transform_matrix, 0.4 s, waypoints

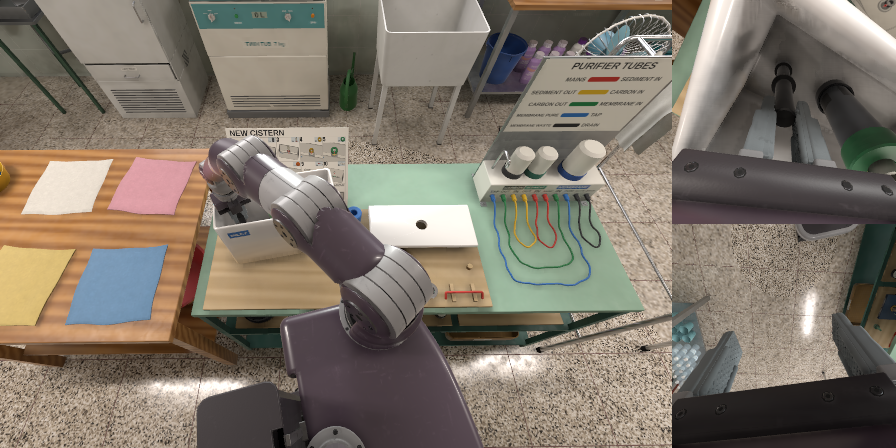R 292 -307 487, 0 0 -100, 0 100 0, 94. L -208 641 195, 1 1 -100, 96 27 1, 21. Base. Head 76 60. Camera -45 67 1031, 12 49 -86, 97 -24 0
right matrix: -1.000 0.000 0.000 0.292 0.000 1.000 -0.001 -0.307 0.000 -0.001 -1.000 0.487; gripper: 0.094
left matrix: -0.274 0.962 0.005 -0.208 0.962 0.274 0.010 0.641 0.008 0.008 -1.000 0.195; gripper: 0.021
base: 0.000 0.000 0.000
head: 1.324 1.042

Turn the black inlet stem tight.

right matrix: -1.000 0.000 -0.001 0.292 0.000 1.000 0.000 -0.306 0.001 0.000 -1.000 0.487
left matrix: 0.412 0.911 0.003 -0.208 0.911 -0.412 0.007 0.641 0.008 0.000 -1.000 0.195; gripper: 0.000
